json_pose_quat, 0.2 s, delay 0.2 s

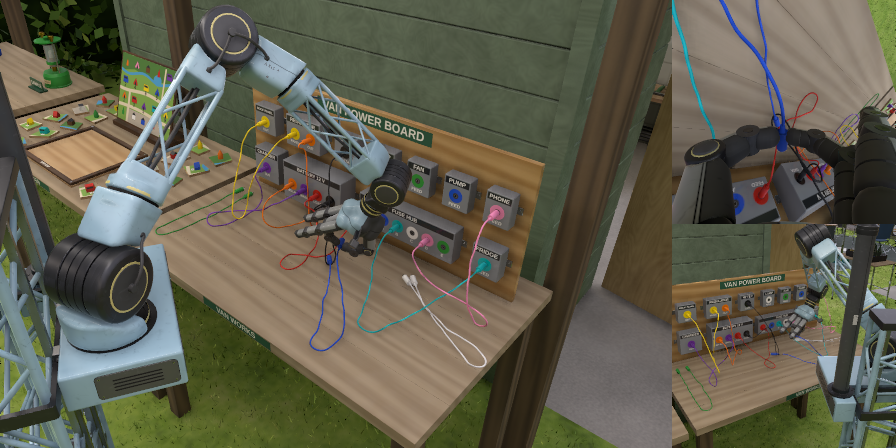R 603 259 126, -27 45 -85, -75 46 48, 6, tips 0 -17 157, 30 106 172, 0 12 161, -30 104 173. Base. Camera 178 -888 985, 29 79 -54, 94 -34 1
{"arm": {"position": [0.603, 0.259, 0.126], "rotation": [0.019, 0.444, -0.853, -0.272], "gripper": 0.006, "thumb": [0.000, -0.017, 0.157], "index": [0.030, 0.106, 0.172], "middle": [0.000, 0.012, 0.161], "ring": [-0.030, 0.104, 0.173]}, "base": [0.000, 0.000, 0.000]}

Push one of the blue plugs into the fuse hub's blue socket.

{"arm": {"position": [0.631, 0.288, 0.125], "rotation": [0.007, 0.211, -0.885, -0.415], "gripper": 0.000, "thumb": [0.000, 0.005, 0.142], "index": [0.030, 0.108, 0.171], "middle": [0.000, -0.023, 0.133], "ring": [-0.030, 0.107, 0.171]}}
